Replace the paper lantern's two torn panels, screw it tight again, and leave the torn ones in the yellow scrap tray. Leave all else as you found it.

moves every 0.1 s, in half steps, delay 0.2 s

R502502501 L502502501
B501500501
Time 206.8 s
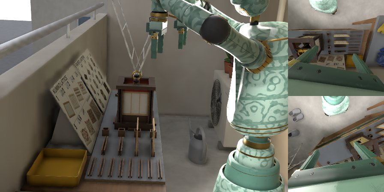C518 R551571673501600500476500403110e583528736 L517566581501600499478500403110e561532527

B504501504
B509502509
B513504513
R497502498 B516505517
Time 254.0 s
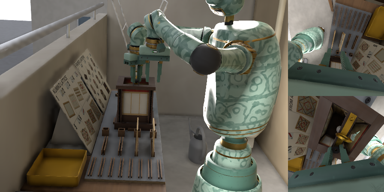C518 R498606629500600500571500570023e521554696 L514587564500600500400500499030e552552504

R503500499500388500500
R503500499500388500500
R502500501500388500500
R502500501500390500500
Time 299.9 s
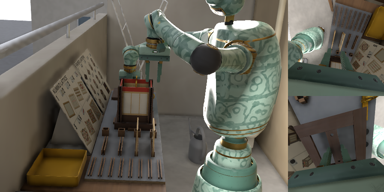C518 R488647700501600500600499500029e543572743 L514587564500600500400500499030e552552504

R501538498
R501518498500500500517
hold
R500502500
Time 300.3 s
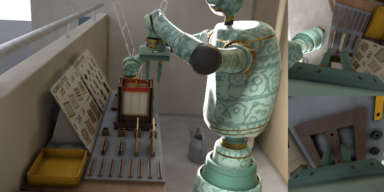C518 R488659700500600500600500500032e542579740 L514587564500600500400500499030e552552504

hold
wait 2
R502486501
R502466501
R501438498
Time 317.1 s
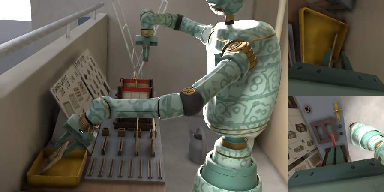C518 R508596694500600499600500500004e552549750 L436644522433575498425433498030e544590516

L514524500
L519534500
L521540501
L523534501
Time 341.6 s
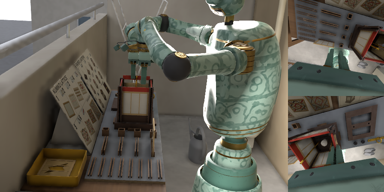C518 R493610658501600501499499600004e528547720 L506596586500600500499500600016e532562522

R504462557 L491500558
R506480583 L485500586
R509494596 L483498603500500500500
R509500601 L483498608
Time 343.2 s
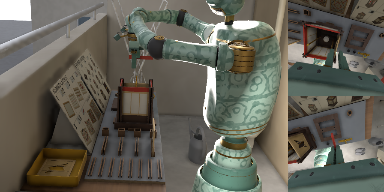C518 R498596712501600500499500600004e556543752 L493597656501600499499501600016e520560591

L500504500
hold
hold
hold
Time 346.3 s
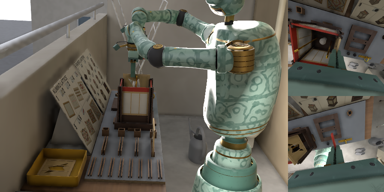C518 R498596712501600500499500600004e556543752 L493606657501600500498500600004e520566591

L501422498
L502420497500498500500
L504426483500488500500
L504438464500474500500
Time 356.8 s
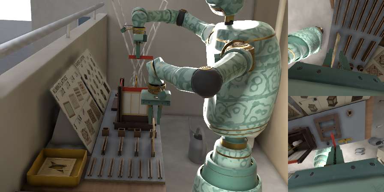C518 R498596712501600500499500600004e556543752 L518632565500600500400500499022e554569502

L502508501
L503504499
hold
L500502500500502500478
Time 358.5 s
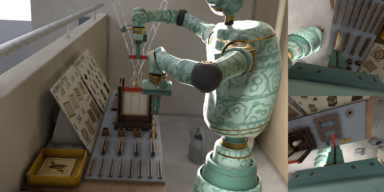C518 R498595711501600500499500600004e556543752 L518618567499600500400499499004e553564502

L493400533
L484406542
L474412555
L469420563
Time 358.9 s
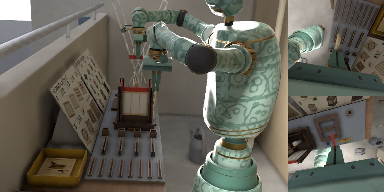C518 R498595711501600500499500600004e556544752 L517596573499600500400499499004e549552506

L465428568500506500500
L466438571500516500500
L471458574500532500500
L478478579503550499500
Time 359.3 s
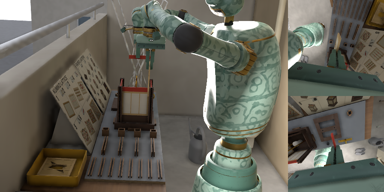C518 R498596712501600501499499600004e556543752 L510579587500600500400500502004e539538519

L482494583503564499500
L483500585503570499500
L484502587503572499500
L484504587503574499500
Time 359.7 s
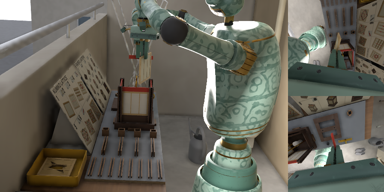C518 R498595712501600501499499600004e556543752 L505574602502600500406502535004e529535535

L483504585503574499500
L483504585504574500500
L482504586504572500500
L483504585502570501500e495512589
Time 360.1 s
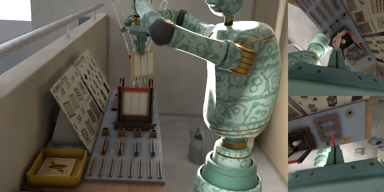C518 R498596712501600501499500600004e556543752 L501574623504600501444502583004e522540554

L487508572502562501500e500502581
L490508556502550501500e503508562
L493512533502530501500
L496510514502514501500
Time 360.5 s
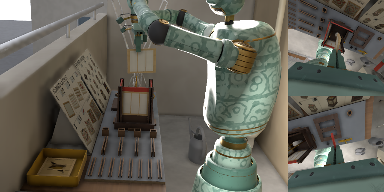C518 R498596712501600500499500600004e556543752 L498575640506600500489501599004e520542574

L499506502502504501500
L501502498
hold
hold
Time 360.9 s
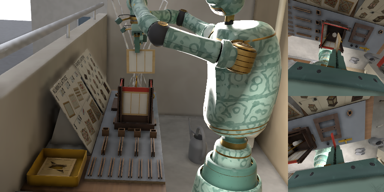C518 R498596712501600500499500600004e556543752 L497576643505600500499500600004e520544579

hold
L496502509
L493504522
L486506543
L482508557
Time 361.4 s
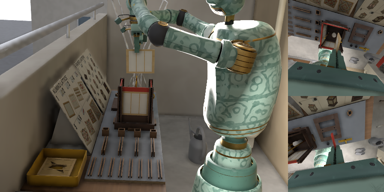C518 R498595711501600500499500600004e556543752 L496576644505600500498500600004e520544580

L484514554
L488522540
L493530522
L497532508
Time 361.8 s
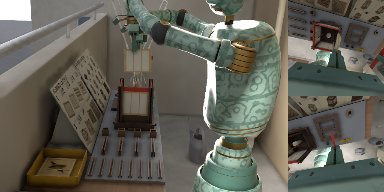C518 R498596712501600500499500600004e556543752 L493578655506600500499501600004e523545593

L499524502
L502514501
L503506499
hold
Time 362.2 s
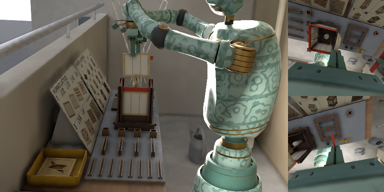C518 R498596712501600500499500600004e556543752 L492584657505600500498500600004e523549596

hold
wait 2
L500504500
L501506498
L501508498501498498500
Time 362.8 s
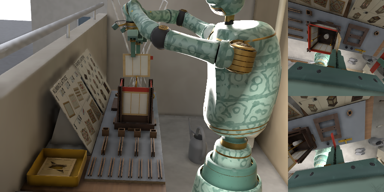C518 R498596712501600500499500600004e556543752 L492584657505600500499500600004e523550596

L501510498
L501510498500500500500
L500510500
L500508500501500503500
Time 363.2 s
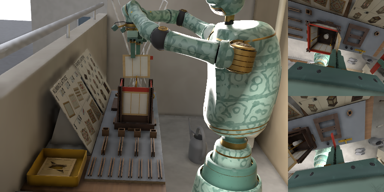C518 R498596712501600500499500600004e556543752 L492585657506600501498500600004e523551595

L504508500500500504500
L506508499500500504500
L506510499500500504500
L506510499
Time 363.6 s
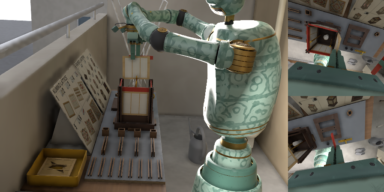C518 R498596712501600500499500600004e556543752 L492587657504600500498500600004e522552594

L506508499501500503500
L503506499
hold
hold
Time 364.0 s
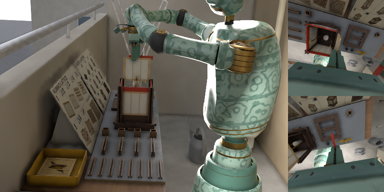C518 R498596712501600500499500600004e556543752 L493589657501600500498500600004e521554593

hold
L503510499
L503520499
L500538500
L500552500
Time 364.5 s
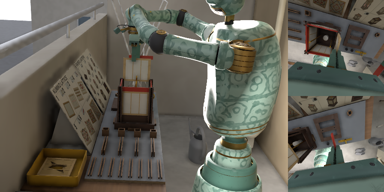C518 R498596712501600500499500600004e556543752 L493590657501600500498500600004e521554592

L500562500
L501564498
L501566498
L500564500
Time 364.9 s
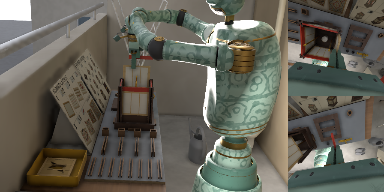C518 R498596712501600500499500600004e556543752 L493600657501600500498500600004e520562592

L500560500
L500552500
L501538498
L500526500
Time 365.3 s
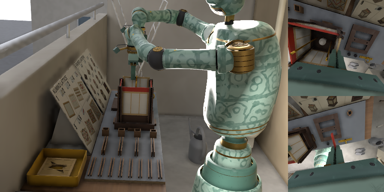C518 R498596712501600500499500600004e556543752 L493613657501600500498500600004e521571591

L500516500
hold
hold
hold
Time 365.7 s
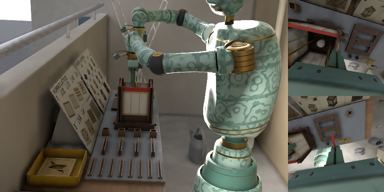C518 R498595712501600500499500600004e556543752 L494619657501600500498500600004e521575591

L500502500499500502512
hold
hold
hold
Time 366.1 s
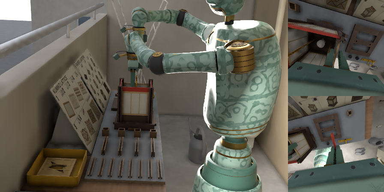C518 R498596712501600500499500600004e556543752 L493620657501600500498500600016e521575591

hold
hold
L501486498
L501466498
L503438499
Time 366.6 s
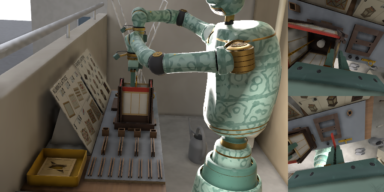C518 R498596712501600500499500600004e556543752 L493619657501600500498500600016e522575591

L504418498
R500502496 L506416483
R500502488 L511432462500500500540
R498500463 L517460433501500498540
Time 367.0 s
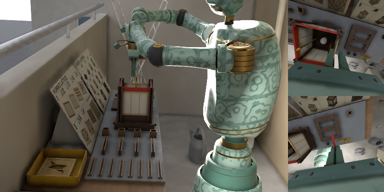C518 R498596712501600500499500600004e556543752 L494605656500600500498500600016e520567591

R495500435 L521484409501500498540
R493502407 L525498395499500497540e491502389
R491502392499500497500 L527502391498500499540e499504387
R489502388 L527504391498500499540e507502390
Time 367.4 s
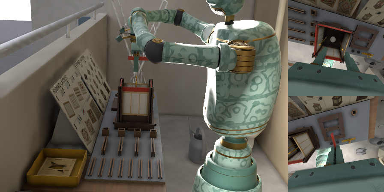C518 R497596702501600501499499600004e552542749 L497596641500600501498499600056e517560576

R490502386498500499500 L527504389498500496540e515500396
R492502387498500499500 L527504389498500496524
R492502387498500499500 L527504391
R491502389498500499500 L527504391
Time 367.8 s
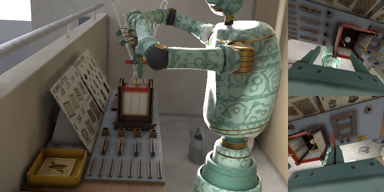C518 R494596678503600501499499600004e539541735 L502596617500600501498499600096e519561552

R490502394498500499500 L527502391
R494508413498500499500 L528504390
R497514438 L527504391
R497514467 L526504393
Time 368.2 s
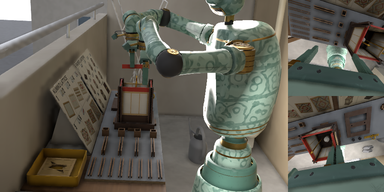C518 R492596654505600501499499600004e529541717 L508596594500600501498499600110e527561530

R498512489 L526504393
R500508500 L527502396
L524502404
R502502501 L520504429
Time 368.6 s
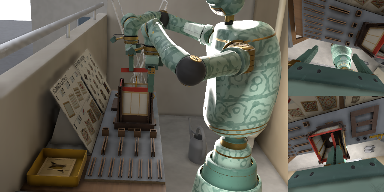C518 R491598648505600500499500600004e526542709 L513596571500600501498499600110e542562510

L513504454
L505504477
hold
hold
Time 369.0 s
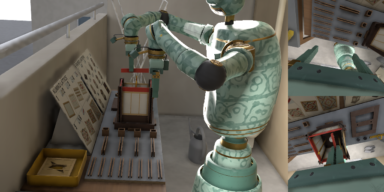C518 R491599648505600500499500600004e526543710 L516596557501600501498499600110e556563501

hold
R504502512
R507506526
R510512540499502497500
R511520545
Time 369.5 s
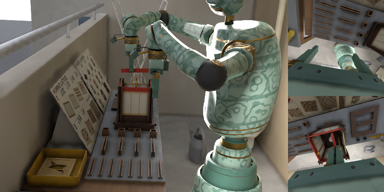C518 R492599649505600500499500600004e526543711 L516596557501600500498500600110e556563500

R508528532
R505534515
R504530505
R501520503
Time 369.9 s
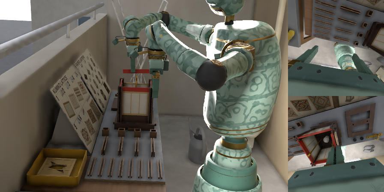C518 R493602657506600500500500600004e528545718 L516596557501600500498500600110e556563500

hold
hold
hold
hold
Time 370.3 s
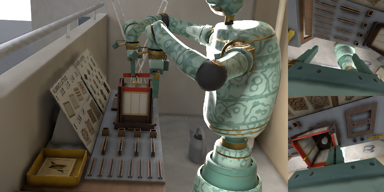C518 R494607658506600500500500600004e528547719 L516596557501600500498500600110e556563500

hold
R503504499
R501506498502500501500
R500510500
R498512499
R500512500499500502500
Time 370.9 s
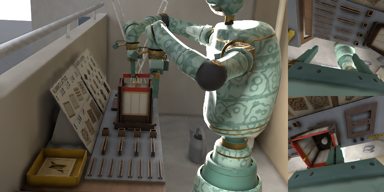C518 R494607658505600501500499600004e528547719 L516596557501600500498500600110e556563500

R500512500500500504500
R500510500500500504500
R502510501500500504500
R502512501500500504500
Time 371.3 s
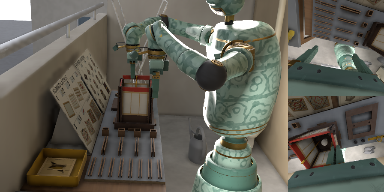C518 R493610658504600500500500600004e528549719 L516596557501600500498500600110e556563500

R502512501500500504500
R503512499
R503514499
R500512500
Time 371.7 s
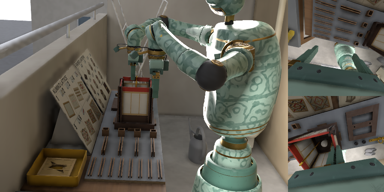C518 R493612658501600500500500600004e528550720 L516596557501600500498500600110e556563500

R500510500
R500508500
hold
hold
